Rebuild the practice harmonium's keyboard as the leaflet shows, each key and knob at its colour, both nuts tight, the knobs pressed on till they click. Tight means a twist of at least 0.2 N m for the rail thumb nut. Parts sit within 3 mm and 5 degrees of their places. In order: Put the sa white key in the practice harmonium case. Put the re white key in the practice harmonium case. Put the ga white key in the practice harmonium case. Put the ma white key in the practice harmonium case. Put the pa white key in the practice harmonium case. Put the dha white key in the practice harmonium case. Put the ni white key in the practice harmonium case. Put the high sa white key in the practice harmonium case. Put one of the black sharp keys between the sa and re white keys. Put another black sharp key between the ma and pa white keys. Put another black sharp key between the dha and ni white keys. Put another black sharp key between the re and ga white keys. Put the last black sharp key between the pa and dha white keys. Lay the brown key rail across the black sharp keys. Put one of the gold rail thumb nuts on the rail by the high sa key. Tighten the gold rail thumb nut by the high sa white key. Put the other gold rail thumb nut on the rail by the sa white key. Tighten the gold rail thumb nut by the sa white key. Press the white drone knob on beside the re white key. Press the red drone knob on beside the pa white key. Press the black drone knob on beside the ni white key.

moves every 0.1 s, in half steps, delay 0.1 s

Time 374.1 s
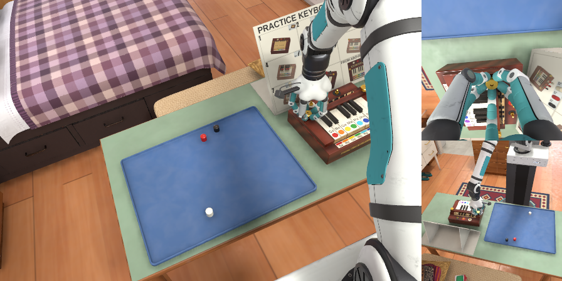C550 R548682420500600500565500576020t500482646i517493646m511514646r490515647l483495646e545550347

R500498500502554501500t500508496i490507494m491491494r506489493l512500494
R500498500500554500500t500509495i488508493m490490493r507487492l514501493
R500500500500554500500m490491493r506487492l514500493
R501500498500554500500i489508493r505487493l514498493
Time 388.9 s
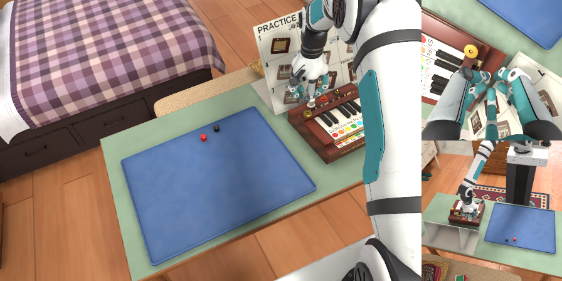C550 R544676436500600501499499600024t500479645i519493646m511517646r488516646l481494646e543558351

R388506478500470500500m501501501r499502501
R387506477500470500500t500499501i501500500
R387508477499470502500
R387510477499470502500
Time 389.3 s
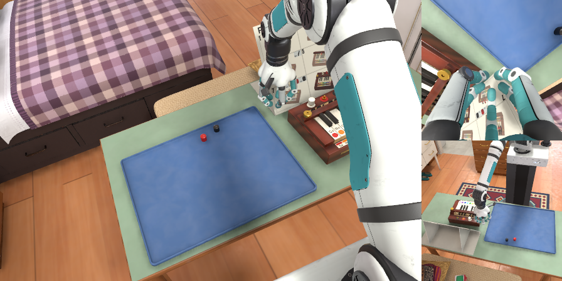C550 R519678432500600501476500597027t500478646i520493647m512517646r487517647l479493647e531556350

R387514475500470500500
R387514475500470500500
R388514478499472502500
R388516478499472502500
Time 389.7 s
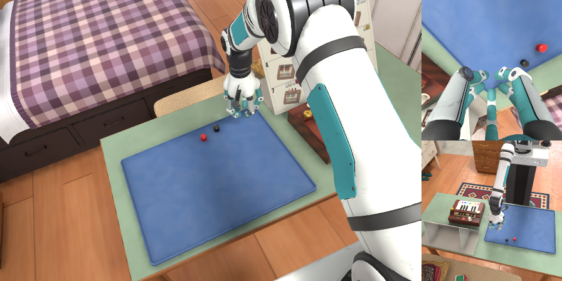C550 R494680427500600500454500589027t500478647i521493647m512517646r487517647l479493647e518558348

R390520479500470500500
R394520480500472500500
R410522482499476502500
R431526484499482502500
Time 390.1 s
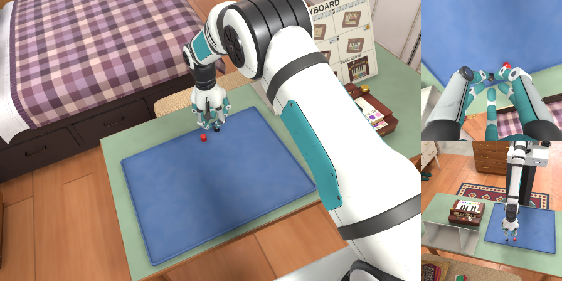C550 R471685423501600500437501577027t500478647i521493647m512517646r487517647l479493647e506565347

R461530491502490501500
R484530496502496501500
R499520497
hold
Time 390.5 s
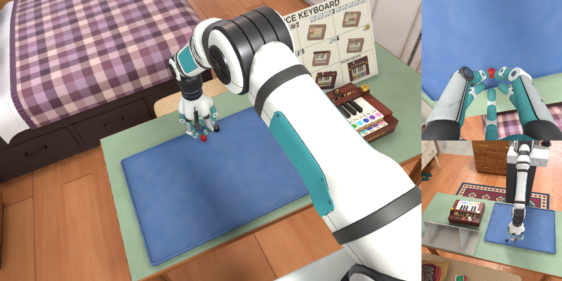C550 R465691421501600500433500574027t500478647i521493647m512517646r487517647l479493647e503570347

R503500499
hold
R502502501
R502512501
R502524501
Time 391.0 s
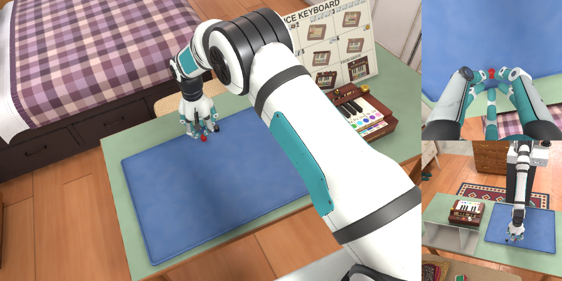C550 R465691422500600500433500574027t500478647i521493647m512517646r487517647l479493647e503571347

R503534499
R503536499499500502500
R502530501
R503524499
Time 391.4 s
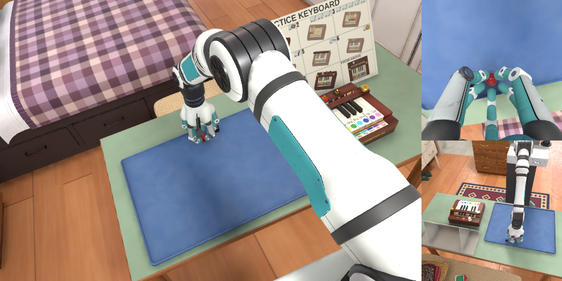C550 R465699422500600500433500574027t500478647i521493647m512517646r487517647l479493647e503576349

hold
R501504498
hold
hold
Rt500502500i499501500m499499500r501498500l502501500
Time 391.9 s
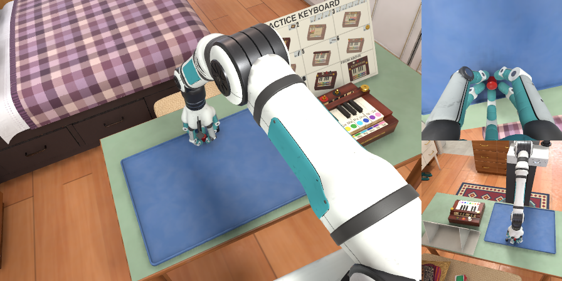C550 R465700422500600500433500574027t500478647i521493647m512517646r487517647l479493647e502577349

Rt500505500i495502500m498496500r503496500l505502500
hold
Rt500505500i495502500m497496500r504496500l505502500
Rt500505500i495502500m497496500r504495500l505502500
Rt500503500i497501500m497496500r502497500l505502500
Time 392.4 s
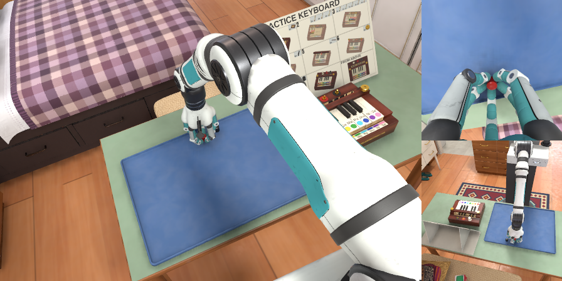C550 R465700422500600500433500574018t500483647i516495647m510514647r490514647l484495647e502577349

Rt500502499i496501498m498497498r503496498l504501498
Rt500506496i490503494m494492494r506491493l509503494
Rt500511493i485505490m491488490r510487490l515505490
Ri484505490m491488491r510487490l515505490
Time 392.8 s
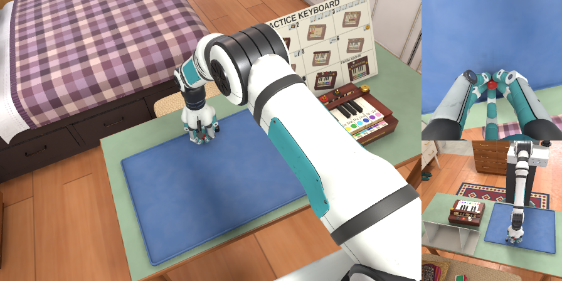C550 R465700422500600500433500574015t500484647i515495647m510513647r491512647l485495647e502577349

R503496499i485505491
R503480499
R504462500
R523448502500498500500l514504492
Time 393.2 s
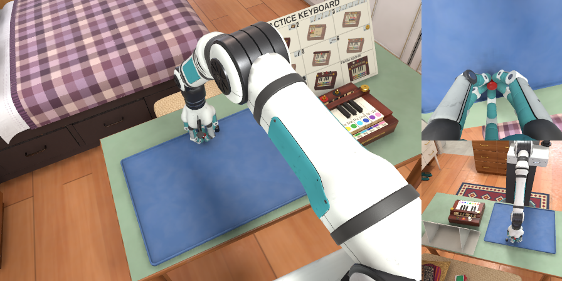C550 R465697422500600500433500574015t500485646i515495646m510512646r491512647l486496646e503574348

R546442509500496500500
R578452515500494500500
R604468519500494500500
R613478523498492499500
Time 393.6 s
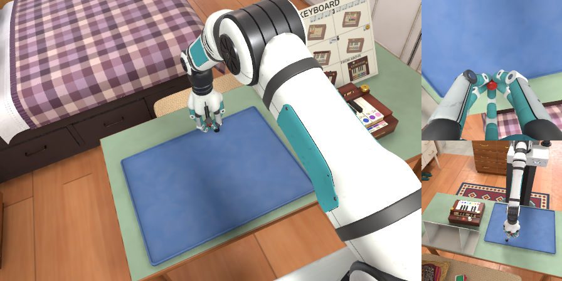C550 R478686425499600500431499572015t500485646i515495646m510512646r491512647l486495646e512563348

R615480524498492499500
R616482522501492498500
R616482522501492498500
R615484524500492500500
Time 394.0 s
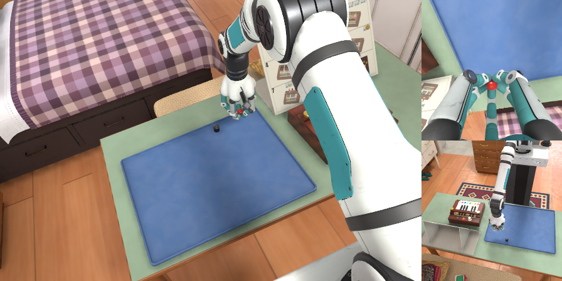C550 R503682430500600500426500568014t500485646i515495646m510512646r491512647l486495646e524559350

R615486524500492500500
R616488522501492498500
R615490524501494498500
R615492524500494500500
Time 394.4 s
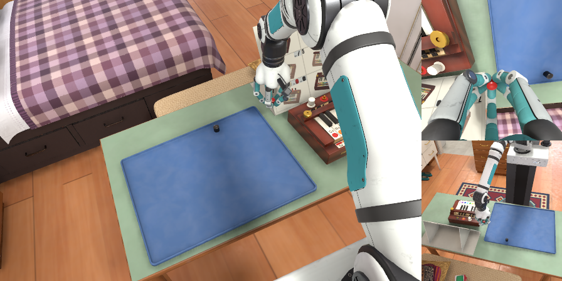C550 R529678436500600500422500563014t500485646i515495646m510512646r491512647l486495646e537559352

R616496522500492500500
R612498522501492498500
R604500519501492498500
R586506516
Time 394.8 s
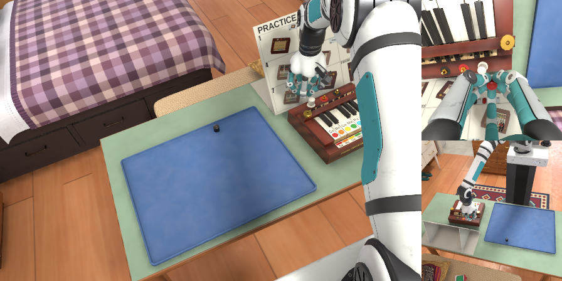C550 R554677441500600500419500558014t500485646i515495646m510512646r491512647l486495646e549564354

R562514511500496500500
R535524505m490489492l514503492
R514528501
R503520499
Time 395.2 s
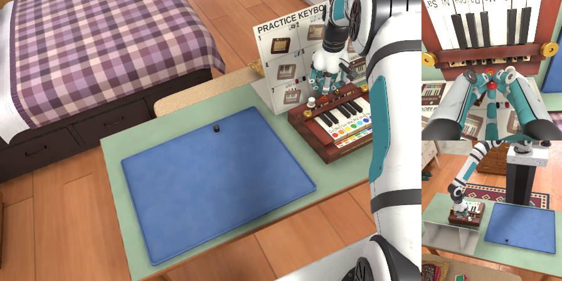C550 R566681443499600499417500556014t500485646i515495646m509512646r491512647l486495646e554570356

hold
hold
hold
hold
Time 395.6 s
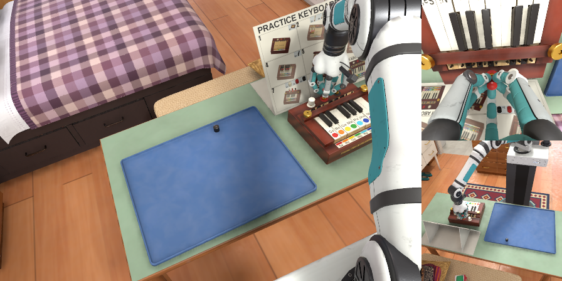C550 R566683443500600500417500556014t500485646i515495646m509513646r491512647l486495646e554571356

hold
R499500497
R497500497
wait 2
Rm492488492
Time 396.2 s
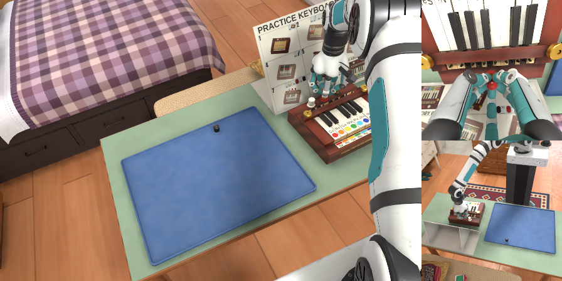C550 R566683443500600500417500556014t500485646i515495646m508513646r491512647l486495646e553570356

Rt500512493i483506489m491485490r512485489l517504490
R503506499t500517489i476509483m487480484r516480483l523507484
R503512499t500518489i475509482m486479483r516479482l524507483
R501514498
R501514498
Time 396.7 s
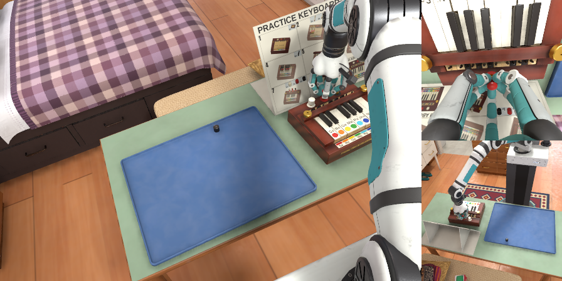C550 R566685443500600499417500556014t500485646i514495646m509513646r491512646l486496646e554572356

R501514498
R500514500
R500514500
R499514497
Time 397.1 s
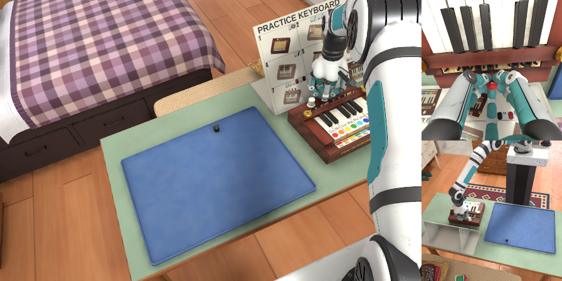C550 R566687444500600500417500556013t500485646i514495646m509512646r492512646l487495646e554574357

R499518497
R499522497
R499522497500500500500
Ri475509482l524508483
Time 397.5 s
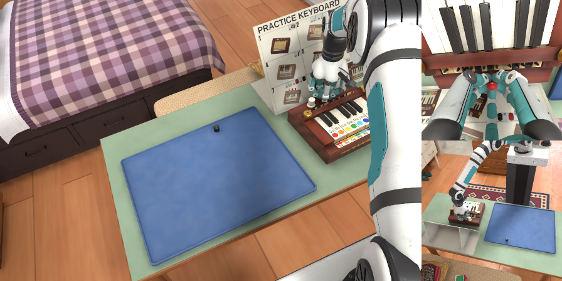C550 R566687444500600500417500556013t500485646i514495646m509512645r492511646l487495645e554574357

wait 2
R499514497
R499508497
R499502497
R499498497
R499498497
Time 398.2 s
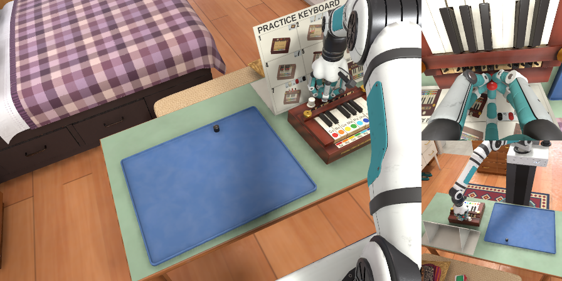C550 R566687443500600500417500556013t500485646i514495646m508512645r492511646l487495646e554574357

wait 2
Rt500509495i487505492m492489493r508489492l513504492
R501500498t500501500i499500500m500499500r501500500l501500500
Rt500499500i501500500m500501500r500501500l499500500
R501502498
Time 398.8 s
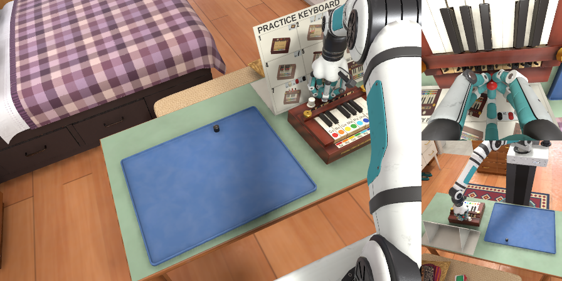C550 R566687443500600500417500556017t500483647i516494647m509514646r491513647l485495647e554573356

Rt500500499i500500499m500500499r500500499l500500499
R499500497t500499499i501500499m501500499r500500499l500500499
R499484497t500496499i504499499m503503499r498503499l496499499
R496464499t500496499r497503499
R478450496t500497500i503499500m502502500r498503500
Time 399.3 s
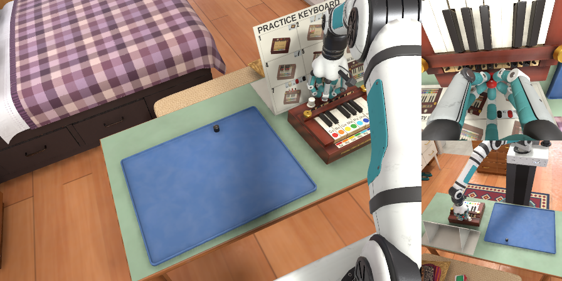C550 R566683444500600500417500556022t500480646i519493645m511516645r489515645l482494645e553571356

R452450490m501501501r498502501l498499501
R420470486500502500500i501500501
R397492483m501501501r499501501l499500501
R386504483500502500500
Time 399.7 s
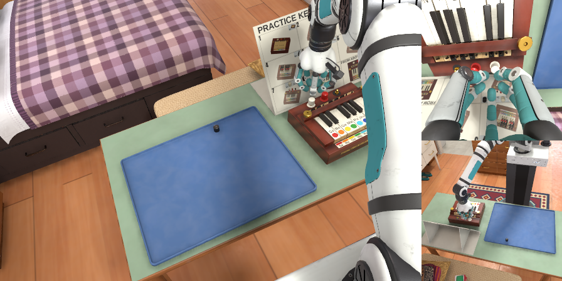C550 R549676441500600500418500557026t500479646i520493646m512517646r487517646l480493646e545562353

R386508483l499500500
R386510483500502500500
R385510481
R385512481499502502500
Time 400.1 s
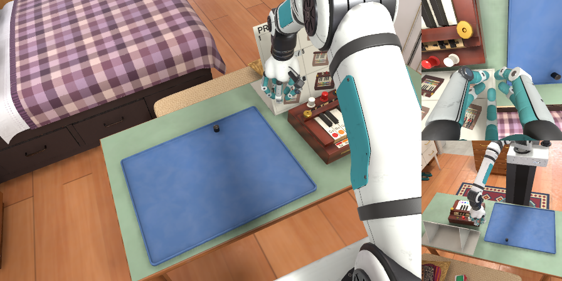C550 R524678437501600500419500558027t500479646i521493646m513517646r487517647l479493646e533561352

R387514482
R389516482500502500500
R388516484500504500500
R389518482
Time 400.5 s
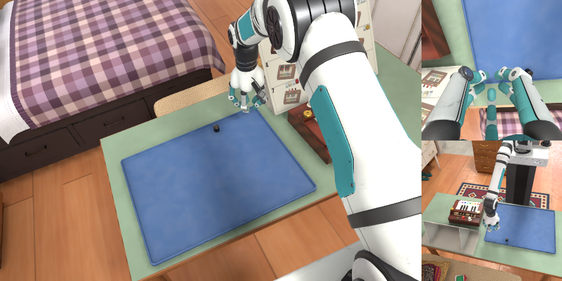C550 R498681434501600500420501560027t500479646i521493646m513517646r487517647l479493646e520564351

R393522482
R409524486501502503500
R431526490
R460528493
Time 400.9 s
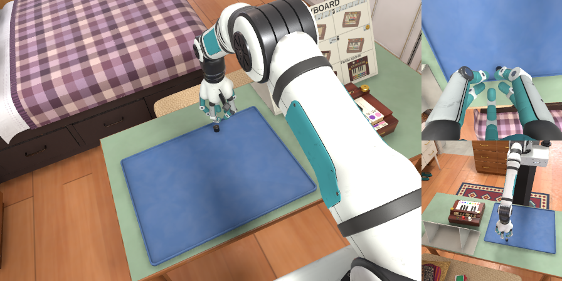C550 R479686431500600500421500561027t500479646i521493646m513517646r487517647l479493646e512569350

R484530496
R499520497
hold
hold
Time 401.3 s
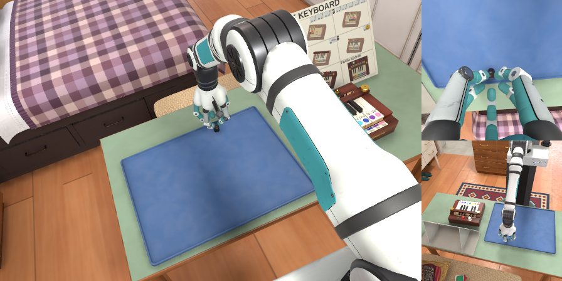C550 R476690430500600500421500561027t500479646i521493646m513517646r487517647l479493646e509573351

hold
hold
R503502499
hold
hold
R503500499
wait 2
R503514499
R502526501
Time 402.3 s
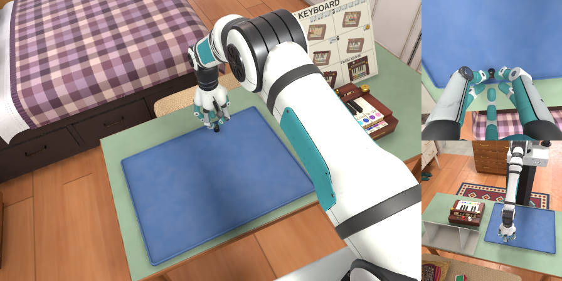C550 R476691431500600500421500561027t500479646i521493646m513517646r487517647l479493646e509574351

R502534501
R503534499501500498500
R503532499
R500524500
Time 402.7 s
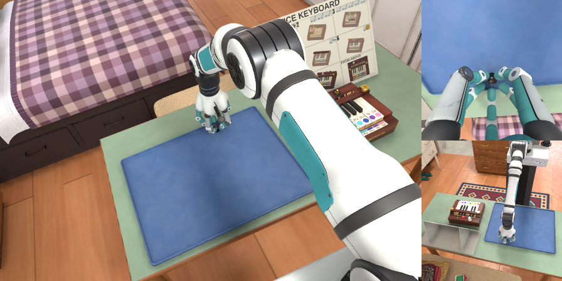C550 R476698431501600500421500561027t500479646i521493646m513517646r487517647l479493646e508580352

R501514498
hold
hold
Ri499501500m499500500r501499500l501500500
Rt500504500i496502500m498497500r503496500l504501500
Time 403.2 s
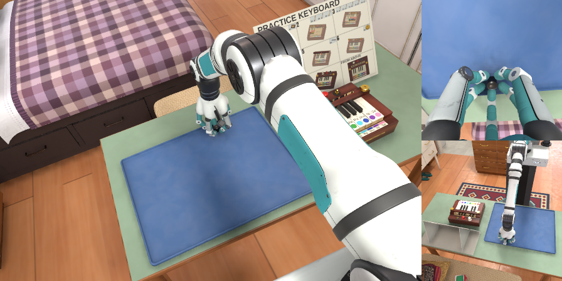C550 R476700431501600500421500561027t500479646i521493646m513517646r487517647l479493646e508581353

hold
Ri495501500m498497500r503496500l504501500
Rt500504501i495501500m497497500r503496500l505502500
Rt500504501i495501500m497497500r503496500
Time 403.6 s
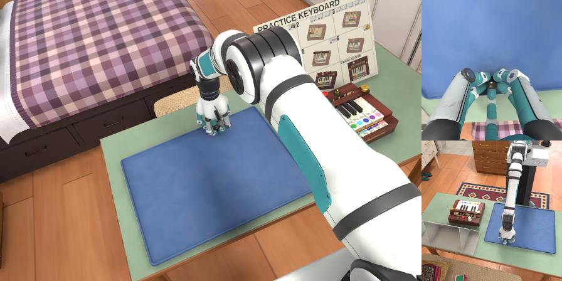C550 R476700431501600500421500561019t500483646i517494647m511514646r490513647l483494647e508581353

Rt500502500i500500499m497496500r501500499l505502500
Rt500502498i496502497m499498498r503496497l503501498
Rt500506496i490504494m495493495r507491494l509503495
Rt500510494i484505491m492489491r510486491l513504491
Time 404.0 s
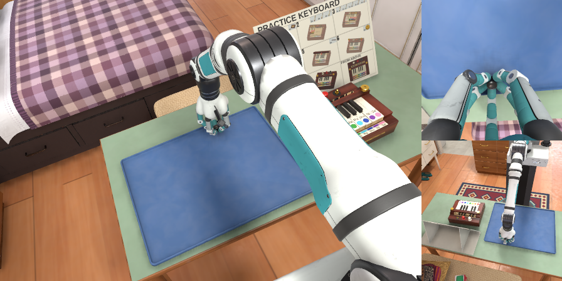C550 R476700431501600500421500561016t500484646i516495647m510513646r491513647l485495647e508581353

R501498498t500511494i483505491m491488491l515504491
R503480499i484505491m491488492r510487491
R504460500m492489493l514504492
R523446502
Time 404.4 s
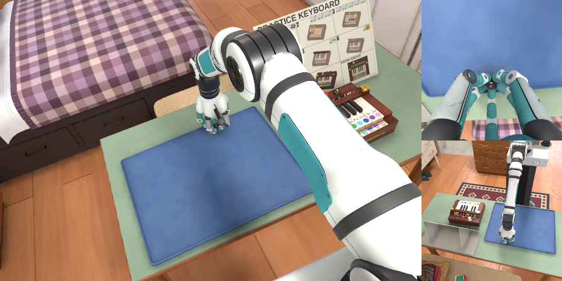C550 R476696431501600500421500561015t500485646i515495646m509512646r491512647l486495646e509577352

R547442506l514505492
R579452512
R603468517
R615478519
